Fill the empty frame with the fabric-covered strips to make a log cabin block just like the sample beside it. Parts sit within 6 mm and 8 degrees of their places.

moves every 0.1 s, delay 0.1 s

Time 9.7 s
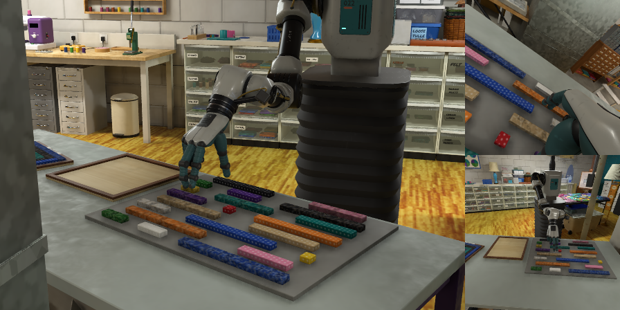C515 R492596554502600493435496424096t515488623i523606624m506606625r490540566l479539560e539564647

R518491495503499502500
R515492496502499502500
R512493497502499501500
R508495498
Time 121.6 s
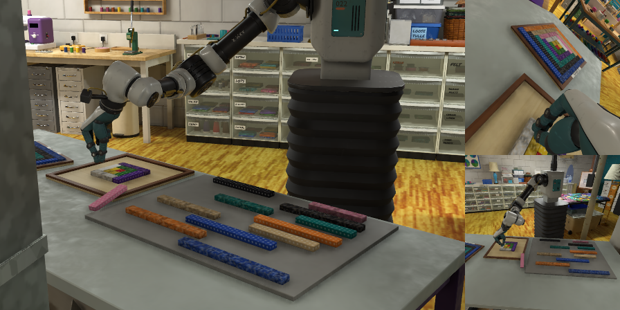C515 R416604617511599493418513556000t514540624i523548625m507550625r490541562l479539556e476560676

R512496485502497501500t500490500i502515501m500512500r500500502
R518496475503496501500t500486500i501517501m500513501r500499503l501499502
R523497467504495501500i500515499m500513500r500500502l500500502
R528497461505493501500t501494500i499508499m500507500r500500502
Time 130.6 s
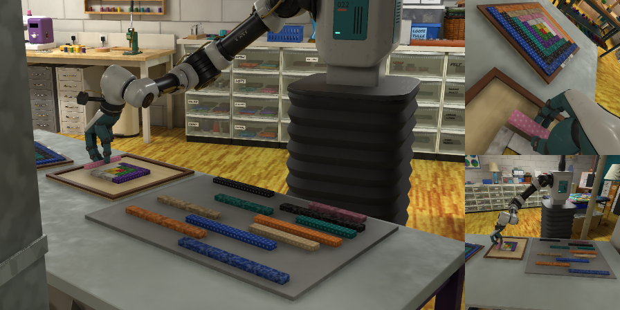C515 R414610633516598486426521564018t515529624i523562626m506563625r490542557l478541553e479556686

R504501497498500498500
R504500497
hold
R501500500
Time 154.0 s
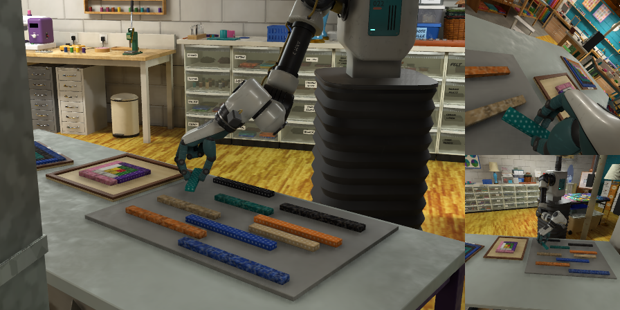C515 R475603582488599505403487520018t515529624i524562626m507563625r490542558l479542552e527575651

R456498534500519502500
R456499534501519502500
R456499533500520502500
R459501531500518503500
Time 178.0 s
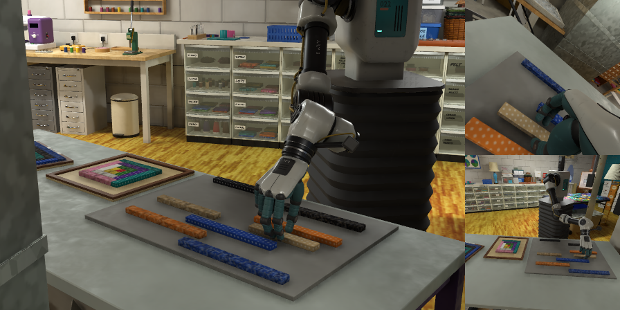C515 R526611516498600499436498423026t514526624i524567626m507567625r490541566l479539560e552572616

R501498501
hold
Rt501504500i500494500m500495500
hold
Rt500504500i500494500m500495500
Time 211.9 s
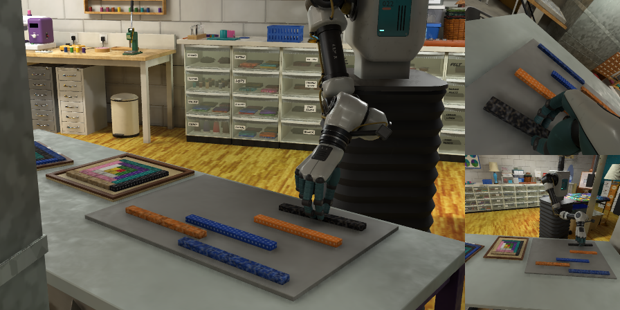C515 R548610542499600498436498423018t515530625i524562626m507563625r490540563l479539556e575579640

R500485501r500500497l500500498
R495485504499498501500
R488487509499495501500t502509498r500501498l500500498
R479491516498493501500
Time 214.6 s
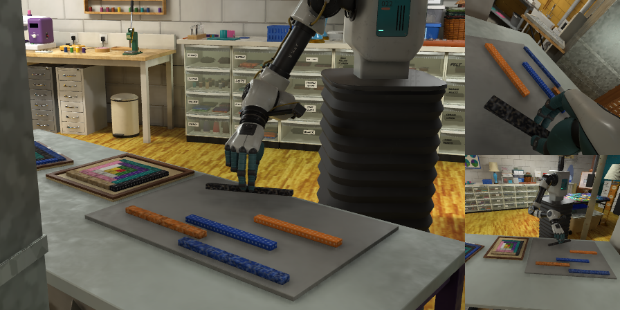C515 R510604566494598483472482406018t516530625i524562626m507563625r490542558l478541552e522577676

B484473451
B481469443
B479466438
B479465436
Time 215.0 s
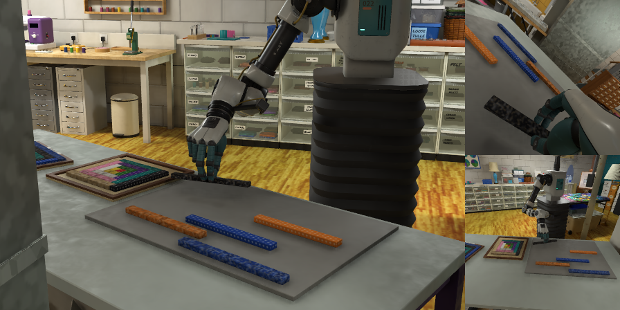C515 R480605591492598484457482411018t516530625i524562626m507563625r490542558l478541552e509577702

R503497499 B480466438
B481469443
B483473450
B487478460
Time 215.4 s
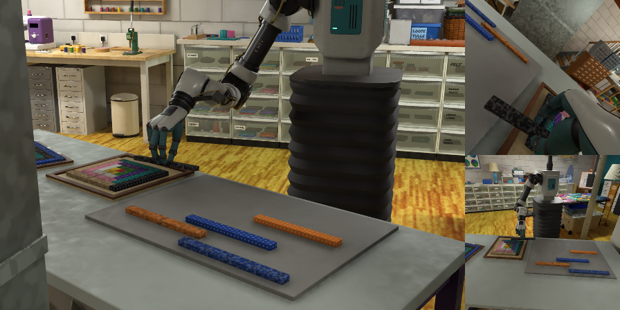C515 R456605621490598485444482419018t516530625i524562626m507563625r490542558l478541552e503577721

B491484471
B495492485
hold
hold
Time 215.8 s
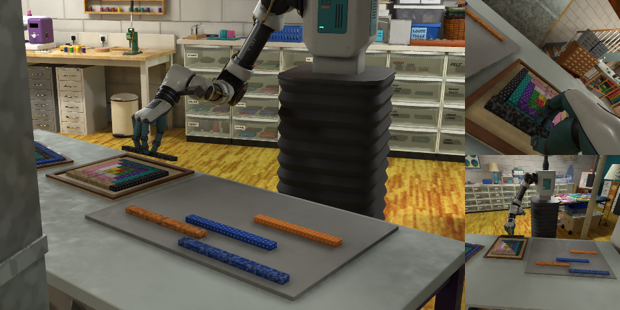C515 R444604640489598486437482425018t516530625i524562626m507563625r490542558l478541552e500577735

hold
hold
hold
hold
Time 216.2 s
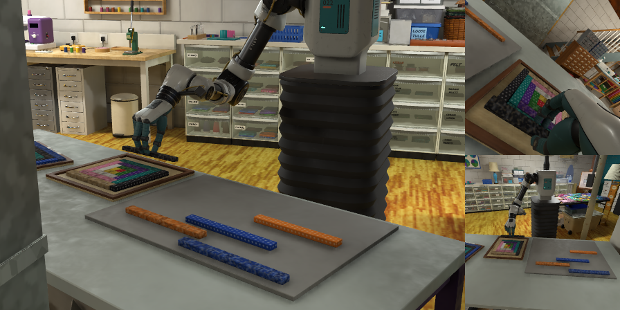C515 R445604638488598486437482424018t516530625i524562626m507563625r490542558l478541552e500577735

hold
hold
R501499499
R501503500500502500500
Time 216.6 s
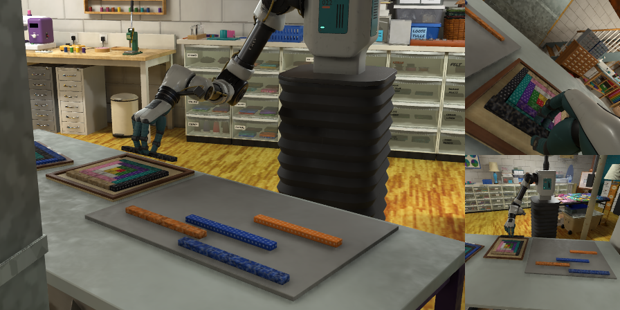C515 R445604639488598486437482424018t516530625i524562626m507563625r490542558l478541552e500577735

R500508501500503501500
R501512501497502503500t502510498r499501499
R501512501494501506500
R501509499494500505500
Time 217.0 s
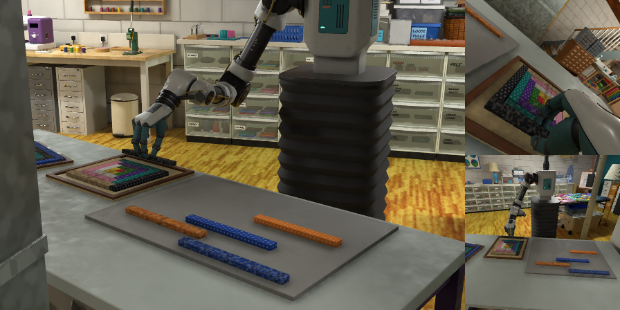C515 R444609639485598484435478427018t516530625i524562626m507563625r490542558l478541552e504579736

R499505497496500503500
R498502496
R498501497
R500499498500500501500
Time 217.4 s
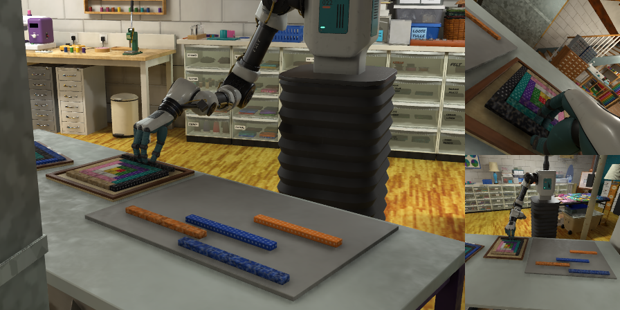C515 R444611638482596479436472428018t516530625i524562626m507563625r490542557l478541552e506580736

R501499500
hold
hold
hold
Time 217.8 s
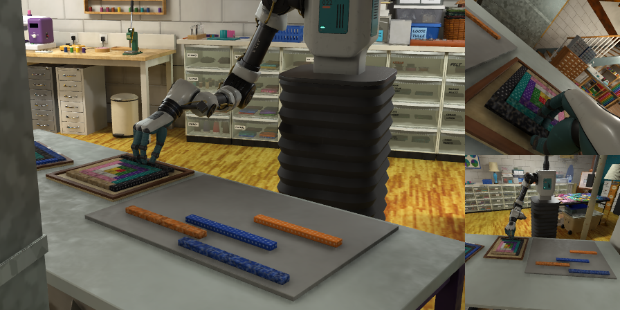C515 R443611638481596479436472428018t516530625i524562626m507563625r490542557l478541552e506580736

Rt501507498i499496499m499497499
Rt500502500i500499500m500499500
Rt500499500i500501500m500501500
Rt500497500i500503500m500503500
Rt500496500i500505500m500505500
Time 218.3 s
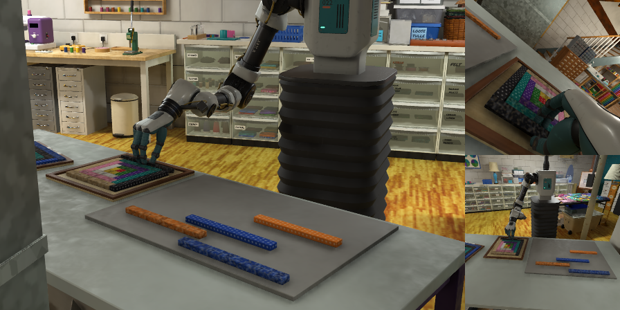C515 R443611638481596479436472428021t516528625i524564626m507564626r490542557l478541552e506580736

hold
Rt500498500m500502500r500498503l500499502
Rr500498504l500500503
R501498499r500499504
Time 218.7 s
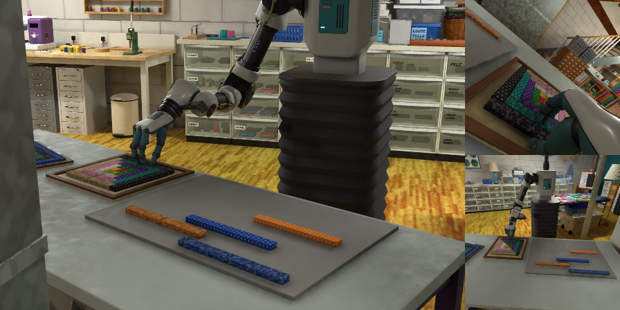C515 R443611638481596479436472428028t516525625i524568626m507568626r490541559l478541553e506580736

R501492499l500500502
R502486498t500501500r500500502
R503484493501502499500r500500502l500500502
R505485486502504498500t499501499r500499503
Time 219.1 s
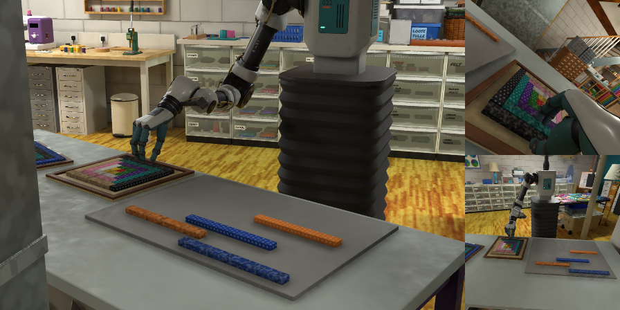C515 R444607637481596480436473429027t516526625i524568626m507568626r490541563l478541556e505580734

R509487474503507496500r500500502
R512489465504509495500r500500502l501500501
R514493457504511494500i499499499
R516496453505512493500r500500501
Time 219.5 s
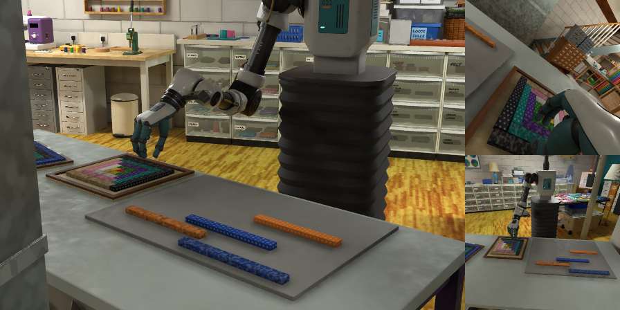C515 R448603624486598486426480436027t515526624i524567626m507568626r490540565l478541558e513584712

R517498451505512493500l500499501
R516498453505512494500
R514499459505511495500
R513500465504510495500
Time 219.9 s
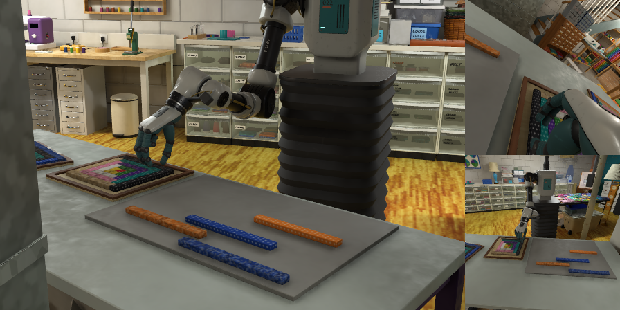C515 R455604605494600496414493449026t515526624i523567625m507568626r490540566l478540559e521578684

R510501475503507496500l501499501
R506500483502504498500
R503499492500502499500
R502498498
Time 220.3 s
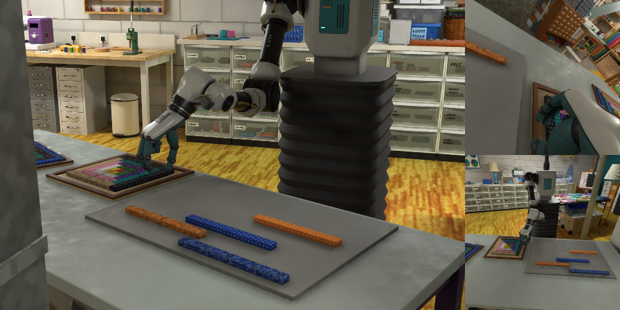C515 R457604597498600499411498455026t515526624i523567625m507568626r490540566l479539560e522573675

hold
hold
hold
hold
B502502504
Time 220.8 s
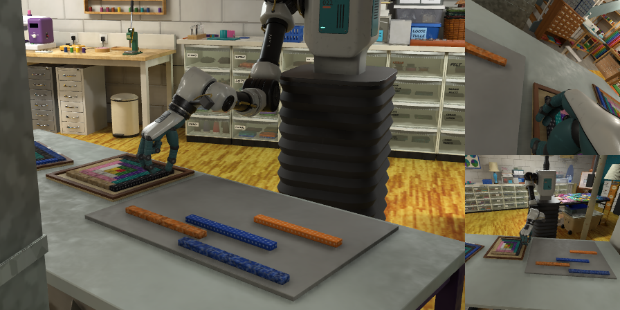C515 R457604597498600499411498455026t515526624i523567625m507568626r490540566l479539560e522573675

B507507515
B513515531
B520524547
B525530560
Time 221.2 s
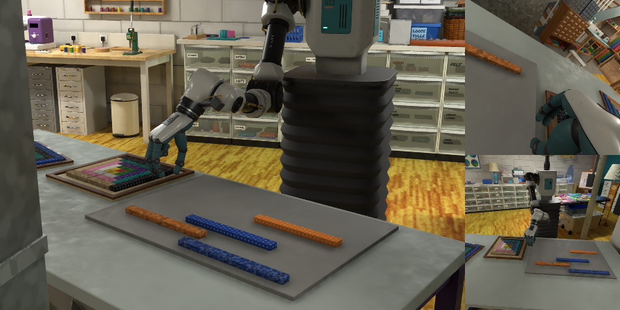C515 R469604582498600498414498448026t515526624i523567625m507568626r490540566l479539560e529573664

B529535569
B530536572
B529536570
B526532564
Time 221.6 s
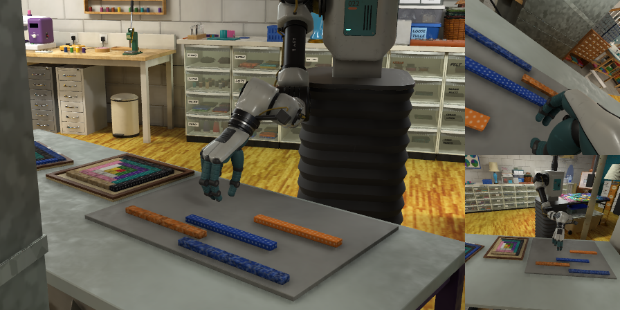C515 R507605543499600499427498432026t515526624i523567625m507568626r490540566l479539560e547573637

B523528555
R500497503500500500500 B518521542
R499498502 B511513526
B504504510
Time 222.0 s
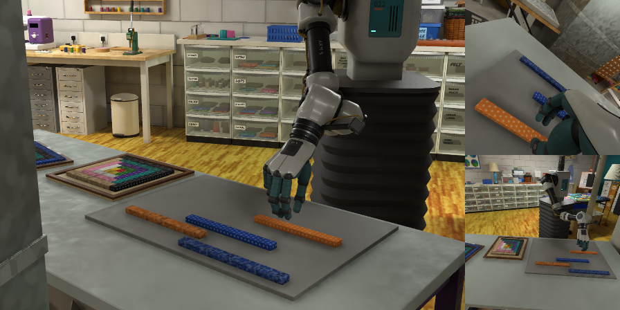C515 R534604524498600499436498423026t515526624i523567625m507568626r490540566l479539560e562573622

hold
hold
hold
hold
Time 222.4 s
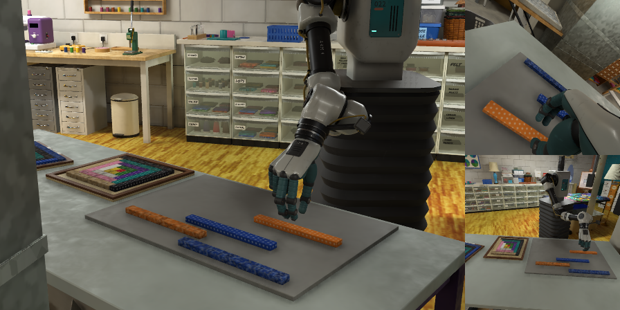C515 R533604525499600498436498423026t515526624i523567625m507568626r490540566l479539560e562573622

hold
hold
hold
hold
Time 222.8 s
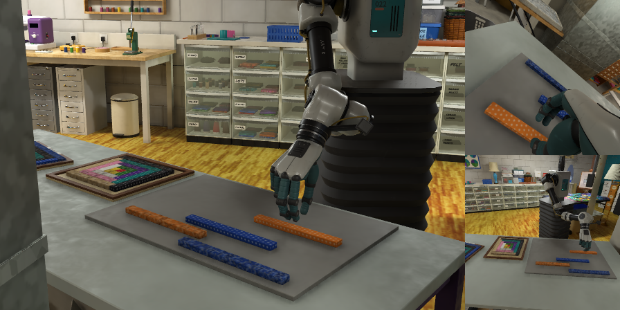C515 R534604524499600498436498423026t515526624i523567625m507568626r490540566l479539560e562573622

hold
R500504501
R499509501
R499512502
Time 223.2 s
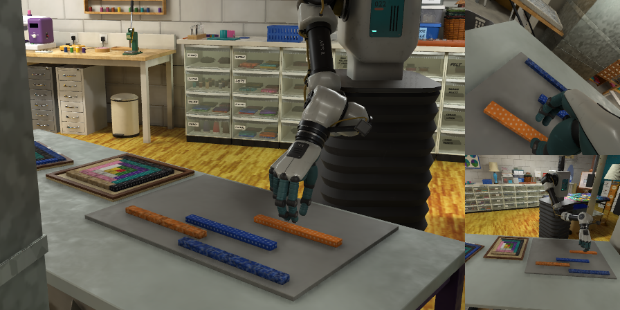C515 R534607524499600499436498423026t515526624i523567625m507568626r490540566l479539560e562573622

R500512502
R501510501
R501506501
R501502500
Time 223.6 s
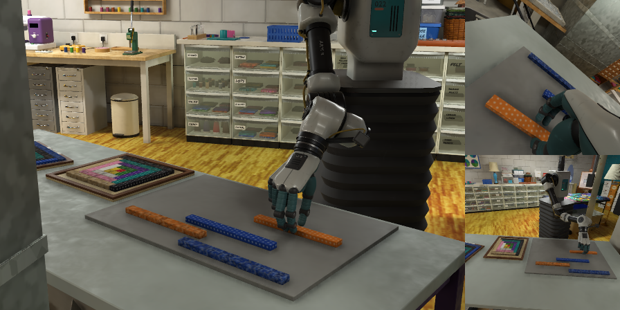C515 R533611524499600499436498423026t515526624i523567625m507568626r490540566l479539560e561574623

hold
R501498501
hold
Rt500504500i500496500m500494499
hold
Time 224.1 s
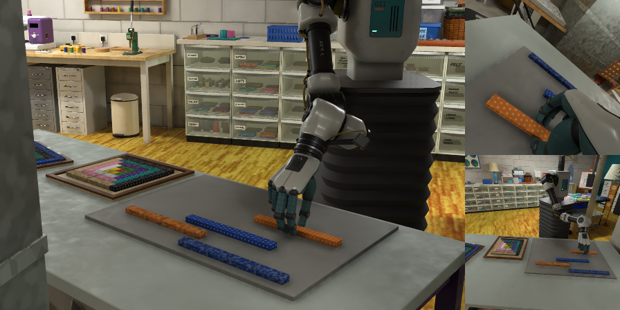C515 R533612524499600498436498423025t515527624i523566625m507567625r490540566l479539560e561574623

Rt500504500i500496500m500495500
Rt500499500i500496500m500501500
Rt500501500i501500500m500499500
Rt501506499i500499500m500497499r500500499l500500499
R501498501t501508498i499499499r500500497l501500497
R501494501t501508498i499497499m500496499
